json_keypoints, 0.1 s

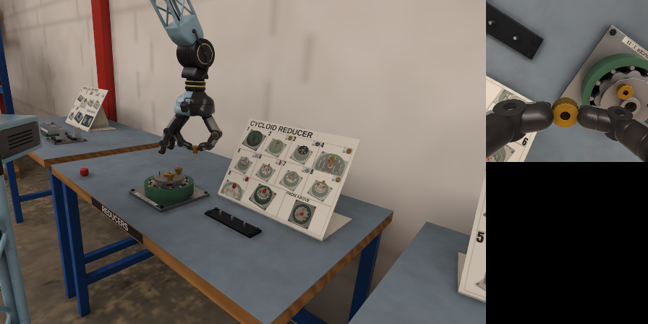R 328 -479 195, -1 0 -100, 29 96 0, 20, tips 0 -24 158, 30 95 176, 0 19 160, -30 95 176. Camera -582 -553 432, 95 -8 -29, -7 -100 5
{"arm": {"points": [329.7, -478.8, 314.8, 322.6, -498.1, 194.9, 334.0, -459.9, 194.8], "thumb": [0.0, -24.3, 157.7], "index": [30.3, 94.5, 176.4], "middle": [0.0, 18.9, 160.1], "ring": [-30.3, 94.7, 175.8]}}

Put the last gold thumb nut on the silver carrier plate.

{"arm": {"points": [361.2, -434.7, 293.6, 363.1, -446.9, 173.6, 358.7, -422.5, 173.6], "thumb": [0.0, -18.6, 155.5], "index": [30.3, 94.3, 176.5], "middle": [0.0, 9.4, 156.0], "ring": [-30.3, 94.9, 175.7]}}
